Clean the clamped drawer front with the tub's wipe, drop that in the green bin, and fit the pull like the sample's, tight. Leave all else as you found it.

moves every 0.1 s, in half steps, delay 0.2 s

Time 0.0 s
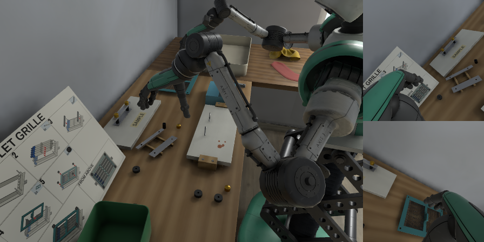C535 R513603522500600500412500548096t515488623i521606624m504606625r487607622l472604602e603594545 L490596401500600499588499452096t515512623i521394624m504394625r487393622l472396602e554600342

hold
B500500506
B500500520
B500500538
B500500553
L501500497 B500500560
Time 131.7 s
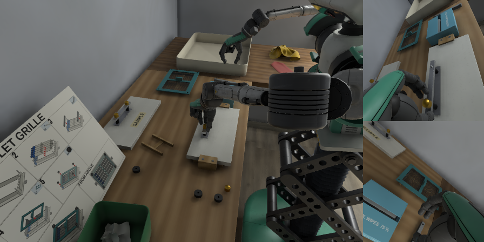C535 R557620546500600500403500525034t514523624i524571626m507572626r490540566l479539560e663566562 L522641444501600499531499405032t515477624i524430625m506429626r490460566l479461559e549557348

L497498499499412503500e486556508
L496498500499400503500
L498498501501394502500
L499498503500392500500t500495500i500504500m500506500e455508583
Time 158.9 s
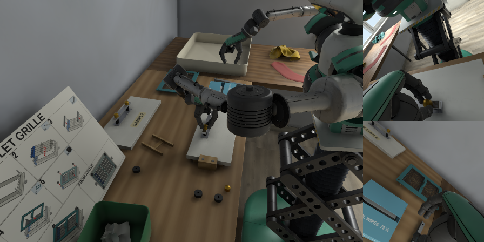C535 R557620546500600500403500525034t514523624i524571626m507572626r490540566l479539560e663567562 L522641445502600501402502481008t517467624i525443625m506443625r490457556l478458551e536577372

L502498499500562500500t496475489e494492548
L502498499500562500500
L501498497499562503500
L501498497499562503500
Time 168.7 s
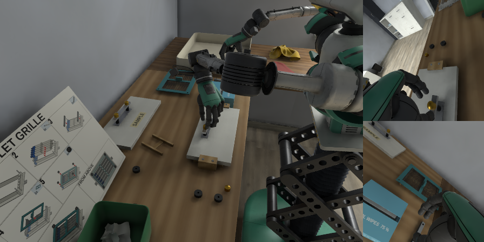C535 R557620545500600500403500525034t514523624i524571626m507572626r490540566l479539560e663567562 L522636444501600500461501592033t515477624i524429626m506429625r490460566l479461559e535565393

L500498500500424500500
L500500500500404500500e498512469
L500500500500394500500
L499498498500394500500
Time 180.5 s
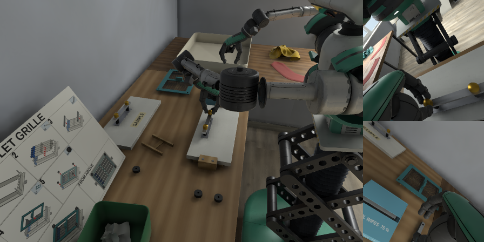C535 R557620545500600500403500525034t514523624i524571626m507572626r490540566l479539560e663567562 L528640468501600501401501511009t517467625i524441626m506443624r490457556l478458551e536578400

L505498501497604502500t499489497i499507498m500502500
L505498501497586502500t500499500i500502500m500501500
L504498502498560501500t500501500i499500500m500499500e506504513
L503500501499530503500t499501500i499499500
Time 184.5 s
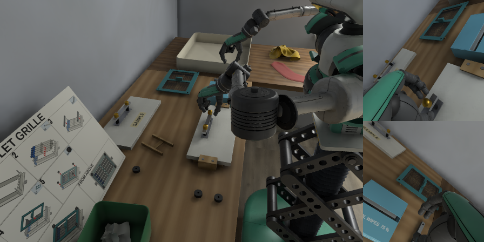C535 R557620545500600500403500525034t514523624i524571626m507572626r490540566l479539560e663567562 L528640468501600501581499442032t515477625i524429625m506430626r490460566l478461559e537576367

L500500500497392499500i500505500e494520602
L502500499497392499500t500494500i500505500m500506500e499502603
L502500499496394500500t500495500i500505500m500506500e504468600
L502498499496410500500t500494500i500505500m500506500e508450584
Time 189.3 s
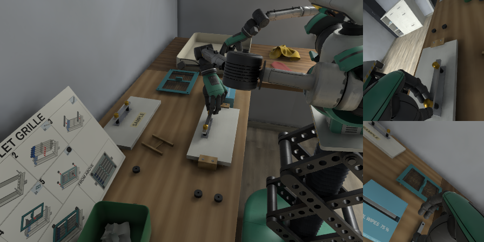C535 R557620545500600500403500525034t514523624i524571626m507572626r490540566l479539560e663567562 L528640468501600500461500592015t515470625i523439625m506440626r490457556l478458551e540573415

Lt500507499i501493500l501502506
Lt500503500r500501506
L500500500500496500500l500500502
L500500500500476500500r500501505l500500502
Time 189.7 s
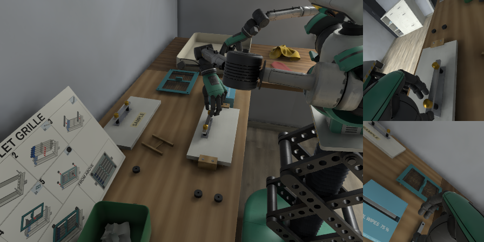C535 R557620545500600500403500525034t514523624i524571626m507572626r490540566l479539560e663567562 L528640468501600500461500592032t515477624i524430625m506430626r490459560l479461556e540573415

L500498500500452500500r500500502
L500498500500424500500r500500502
L500500500500404500500l501500501e488516465
L499500498500396500500
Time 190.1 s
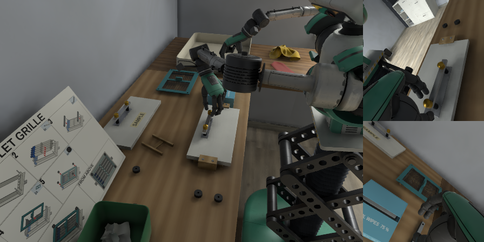C535 R557620546500600500403500525034t514523624i524571626m507572626r490540566l479539560e663567562 L528640468501600500440500580032t515477625i524430625m506430626r490460565l478461558e540575414

L499498498500394500500l500500501e481508430
L499498498501394497500
L499498498502394499500e484504407
L502500499500394500500
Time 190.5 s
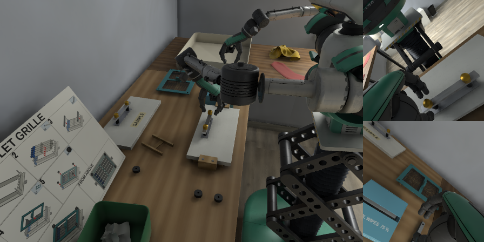C535 R557620545500600500403500525034t514523624i524571626m507572626r490540566l479539560e663567562 L528640468500600500401500517032t515477625i524430625m506430626r490460566l479461559e537578404

L502500499500392500500e498492396
L502500499502392499500
L502498499502394499500e513478401
L500498500500396500500
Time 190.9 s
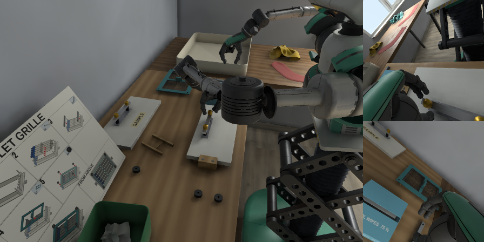C535 R557620545500600500403500525034t514523624i524571626m507572626r490540566l479539560e664567562 L528641468501600499418500443032t515477625i524430625m506430626r490460566l478461559e535578384

L500500500501398502500e516450437
L502500499501412502500e513432464
L502500499501428502500
L500500500500436500500
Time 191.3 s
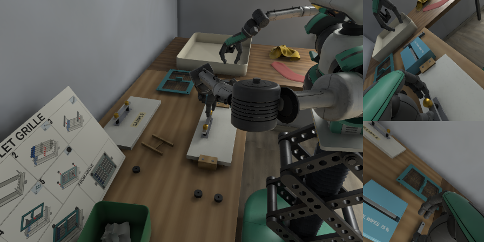C535 R557620545500600500403500525034t514523624i524571626m507572626r490540566l479539560e663567562 L528641468501600499478499402032t515477625i524430625m506430626r490460566l478461559e537571368

L502500499500436500500e507462503
L502500499500434500500e501508490
L501500502500434500500e494550487
L498500501500426500500e491558501
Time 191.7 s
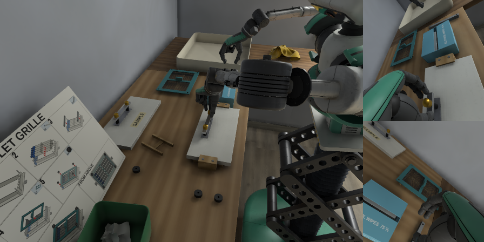C535 R557620546500600500403500525034t514523624i524571626m507572626r490540566l479539560e664567562 L528641468501600499525499403032t515477625i524430625m506430626r490460566l478461559e539559366

L497498499500410500500
L498496501501398502500
L499498503499394503500e482514579
L501500502498392501500t500494500i500505500m500505500
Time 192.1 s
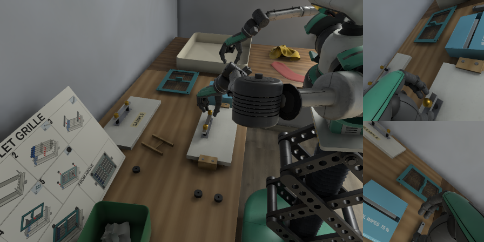C535 R557620545500600500403500525034t514523624i524571626m507572626r490540566l479539560e663567562 L528640467502600500574499433032t515477625i524430625m506430626r490460566l478461559e538568367

L500500500498392501500m500506500e490516599
L502500499497394499500t500494500i500506500m500506500
L502500499497394499500t500495500i500506500m500506500e504512600
L503500501497400499500t500495500i500506500m500506500e509502588
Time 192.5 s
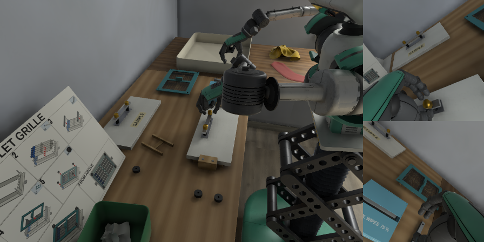C535 R557620545500600500403500525034t514523624i524571626m507572626r490540566l479539560e663567562 L528640468501600501600499504022t515472625i524435626m506435626r490460566l478461559e535572384

L501500502497418499500t500499500i500506500m500506500e511486573
L501500502497442499500i500506500m500506500
L500498500497470499500i500506499m500501499
Lt501496499i499502499m500503498e502496508
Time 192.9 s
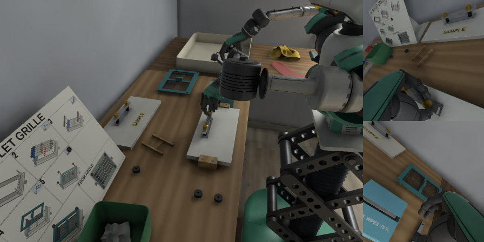C535 R557620546500600500403500525034t514523624i524571626m507572626r490540566l479539560e663567562 L528640468501600501577499564013t514469625i524442626m506441626r490460566l478461559e536573401

Lt501489497i498504498m500506497r500500499l501500499
Lt502484496i498506498m499509497r500500497l501500497
L502500499500510500500
L502500499500532500500i499507498r500500497l501500497
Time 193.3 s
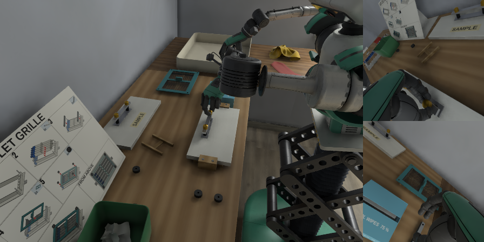C535 R557620545500600500403500525034t514523624i524571626m507572626r490540566l479539560e663567562 L528640468501600500571499570011t515468624i524443625m507441626r490460566l479461559e537572404

L499500498500556500500t501487496i498508497m500508496r500500497
L499500498502582499500r500500497l500500498e492470440
L499500498502598499500t499486495r500500497l500500498
L500500500500606500500r500500497l500500498e497472413
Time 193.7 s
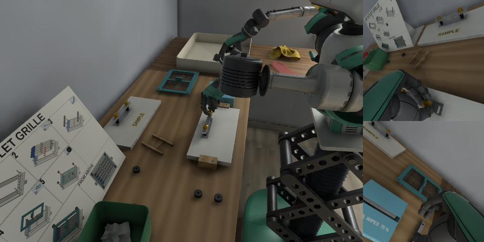C535 R557620546500600500403500525034t514523624i524571626m507572626r490540566l479539560e664567562 L528640468501600500588499547009t516468625i524444626m506442626r490460562l479461555e536570401

L500500500501606502500t500483494m500508497r500499497l500499498e503476407
L501500497502606499500t500481494i499508497l500499498
L501500497502606499500t500480493i498509497m499509496e514484407
L499500498502608499500r500499499l500499499
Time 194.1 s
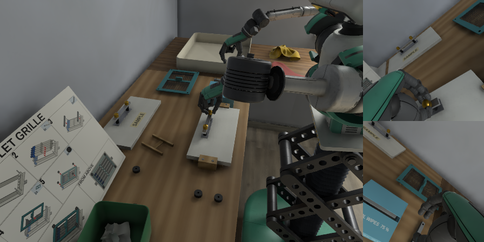C535 R557620546500600500403500525034t514523624i524571626m507572626r490540566l479539560e664567562 L528640468501600500596499473009t515468624i524444625m507442626r490459558l479460552e535564384

L499500498502602499500m499510495
L499500498502584499500e513470471
L499500498502568499500t499482494i498510496r499499499
L497498499502562499500
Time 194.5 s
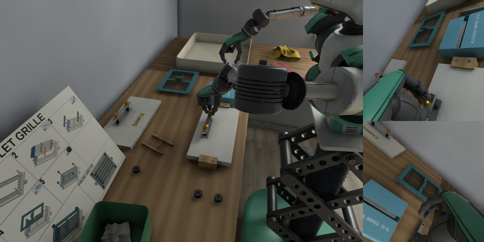C535 R557620545500600500403500525034t514523624i524571626m507572626r490540566l479539560e664567562 L528641468501600499552499415009t515467624i524443626m506442626r490458557l478459551e538562368

L497498499502562499500e499506498
L497498499503560501500
L498498501502560499500e492548498
L498498501502568499500
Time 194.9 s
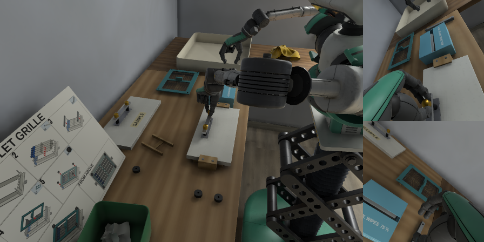C535 R557620546500600500403500525034t514523624i524571626m507572626r490540566l479539560e663567562 L528641468501600500508499400009t514467624i524444625m506442626r490458556l478459551e539558367

L498496501502582499500
L498496501502594499500e485554549
L498496501502602499500
L498496501502606499500e486526590
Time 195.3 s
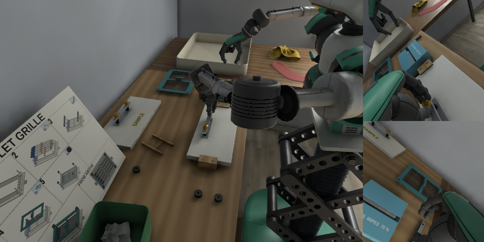C535 R557620545500600500403500525034t514523624i524571626m507572626r490540566l479539560e664567562 L528641468500600500457500410009t514467624i524444625m506442626r490458556l478459551e537570368

L498496501500606500500
L499496503500608500500
L499496503500608500500e505504609
L499496503499606498500
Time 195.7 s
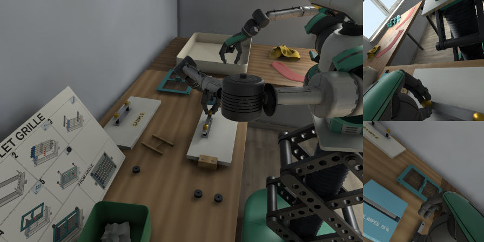C535 R557620545500600500403500525034t514523624i524571626m507572626r490540566l479539560e663567562 L528641467500600501406500465009t514467624i524444626m506442626r490458556l478459551e535576385

L499496503498606501500e517490595
L501496502498608501500
L501496502498608501500e520484568
L501496502498600501500t499488496i499506497m500507497
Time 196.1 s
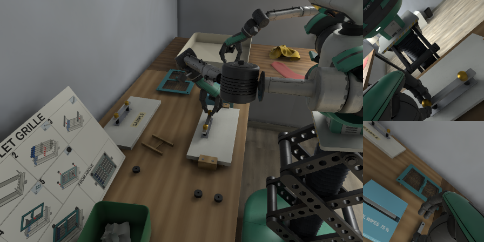C535 R557620545500600500403500525034t514523624i524571626m507572626r490540566l479539560e663567562 L528641467501600501409500540009t514466624i524444626m506442626r490458556l478459551e537577405

L501496502498584501500t500497499i500501499m500502499
L501498502498562501500t500501500i500499500m500499500
L503498501498532501500t500501500i500499500m500499500
Lt500502500i499498500m500498500
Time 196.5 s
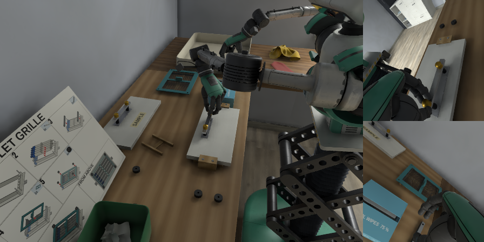C535 R557620546500600500403500525034t514523624i524571626m507572626r490540566l479539560e663567562 L527641468501600501453500588011t515467624i524443625m506441626r490458556l478459551e540574414

L500498500t500502500i499498500m500498500
L500498500t500506500i500491500m500493500r500501502l500501502
Lt500509500i500488500m500490499r501503503l500501504
Lt500506500i500491500r500501506l500501503
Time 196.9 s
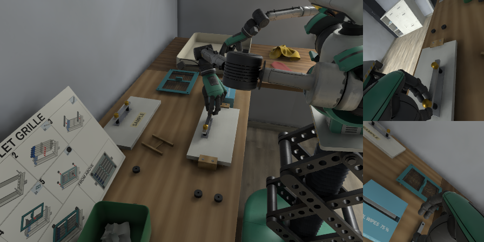C535 R557620546500600500403500525034t514523624i524571626m507572626r490540566l479539560e663567562 L528641468501600500461500592016t514470624i524440626m506438626r490458556l478459551e540573415

Lr500500504l501501505
Lr500500503
L500500500500488500500i500501500m501500500r500500502l501501504
L500500500500464500500r500500502l500500502
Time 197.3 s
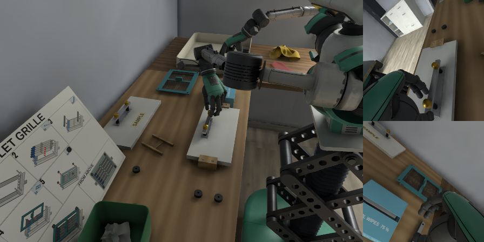C535 R557620546500600500403500525034t514523624i524571626m507572626r490540566l479539560e663567562 L528641468501600500461500592033t514477624i524429626m506429625r490460562l478461557e540573415

L500498500500436500500r500500502
L500498500500410500500t501499500r500500502
L499500498500394500500e484516451
L499500498502388499500
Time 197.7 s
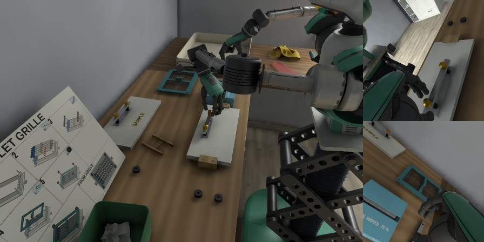C535 R557620546500600500403500525034t514523624i524571626m507572626r490540566l479539560e663567562 L528640468500600500433500574033t514477624i524430626m507429625r490460565l478461559e540576414

L499498498502386499500e479506415
L502498499501384497500
L502498499499384498500e491500391
L502500499500386500500
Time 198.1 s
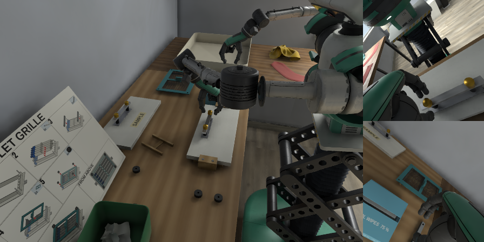C535 R557620545500600500403500525034t514523624i524571626m507572626r490540566l479539560e664567562 L527641468500600500400500502032t515477625i524430626m507429625r490460566l478461559e536578401

L502498499501386502500e506486389
L502500499502386499500
L502498499502392499500e515464416
L502498499503406501500e514444445
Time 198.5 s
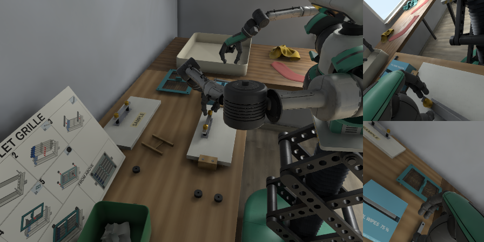C535 R557620545500600500403500525034t514523624i524571626m507572626r490540566l479539560e664567562 L528641468500600499432499427032t515477624i524430626m507429625r490460566l478461559e535578379

L503500501501416502500
L500500500500422500500e512428488
L502500499500430500500
L502500499500436500500e505470501
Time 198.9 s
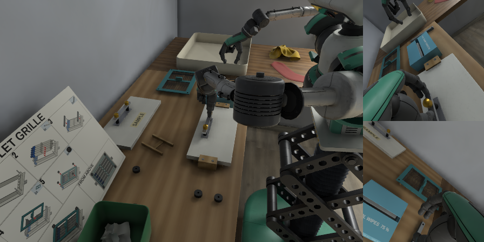C535 R557620545500600500403500525034t514523624i524571626m507572626r490540566l479539560e664567562 L528641468501600499492499400032t515477624i524430626m507429625r490460566l478461559e538567366

L503500501500436500500e498526489
L500500500500422500500e493564492
L497500499500408500500e489562509
L496496500501396502500
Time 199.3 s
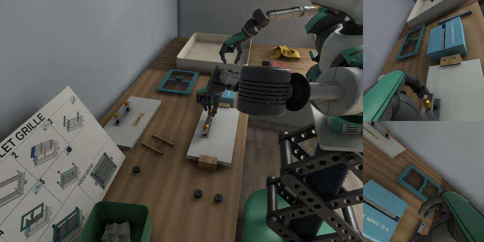C535 R557620546500600500403500525034t514523624i524571626m507572626r490540566l479539560e663567562 L528641468501600499539499408032t515477625i524430626m507429625r490460566l478461559e539561366

L499498503499388503500t500499500i500501500
L501498502498386501500t500495500i500506500m500505500e483514599
L501498502498384501500t500495500
L500498500498384501500t500495500i500506500m500505500
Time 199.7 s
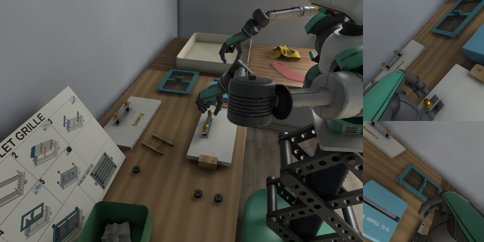C535 R557620545500600500403500525034t514523624i524571626m507572626r490540566l479539560e663567562 L528641468502600501592499460031t515476624i524431626m507429625r490460566l478461559e536571372

L502500499497386499500t500495500i500506500m500505500e503510606
L502500499496398498500t500496500i500506500m500505500e508492591
L503498501496418500500t500495500i500506500m500505500e511484573
L503498501497448499500t500501500i500506500m500505500
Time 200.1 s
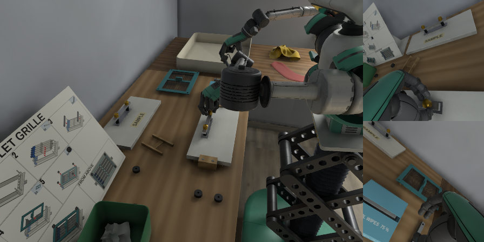C535 R557620545500600500403500525034t514523624i524571626m507572626r490540566l479539560e663567562 L528641468501600501592499540017t515470625i524439626m507437625r490460566l478461559e535575393

L502498499497478499500t500501500i500501500m500505500
L502500499499494498500t501494498i499504498m499503498
Lt501486496i498507497m499505497r500500498l501500498
Lt502480494i498510496m499508496r500500497
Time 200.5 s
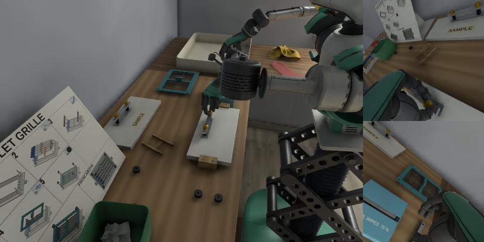C535 R557620545500600500403500525034t514523624i524571626m507572626r490540566l479539560e663567562 L528640468501600500574499567013t515470625i524442626m507441626r490460566l478461559e536574403

L502498499500516500500t502481494i498510496r500500497l501500497e497488488
L501500497500542500500i498511496m500508496r500500497
L499500498500570500500t501486495i498510496m500507496r500500497l500500498
L499500498500596500500t500488496i498508497m500505497r500500497l500500498e493466430
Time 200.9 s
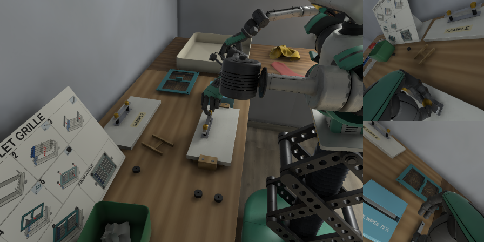C535 R557620546500600500403500525034t514523624i524571626m507572626r490540566l479539560e663567562 L528640468501600500579499561009t515466624i524443626m506441625r490460563l479461557e536573403

L499500498503610501500t501486496i497508497m500506498r500500497l500499498
L500500500503614501500t501483495i497509497m500506498r500499497l500499498e502474403
L500498500500614500500t501481493m500507497l500499498
L500500500500614500500r500499498l500499498e514486403
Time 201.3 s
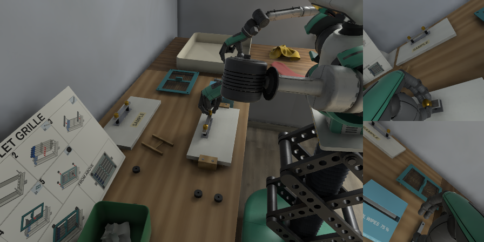C535 R557620546500600500403500525034t514523624i524571626m507572626r490540566l479539560e664567562 L528641468501600500600499495010t515467624i524443625m506441625r490460559l479460554e535567389

L500500500502608499500t501482494i498510496l500499498e517484420
L500500500502598499500m499507497r499499499
L500500500502590499500e514470468
L500500500502578499500
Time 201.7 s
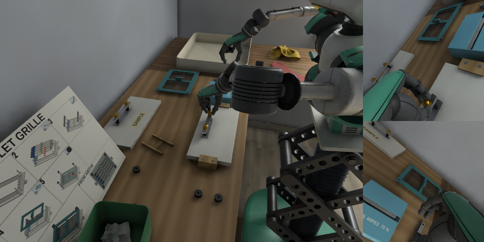C535 R557620545500600500403500525034t514523624i524571626m507572626r490540566l479539560e664567562 L528641468501600499566499425009t515466624i524443626m507441625r490459557l478459551e537563371

L500500500502568499500r500498499
L500500500502564499500e499506498
L498498501502566499500
L498498501500572500500
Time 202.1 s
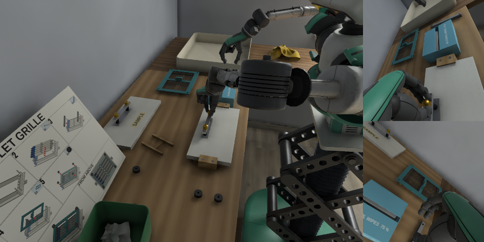C535 R557620545500600500403500525034t514523624i524571626m507572626r490540566l479539560e663567562 L528641468501600499517499401009t515467624i524443625m506441625r490457556l478458551e539559367

L500498500503576501500e489560513
L501498502503586501500
L501498502502600499500
L500496500500610500500e483538585
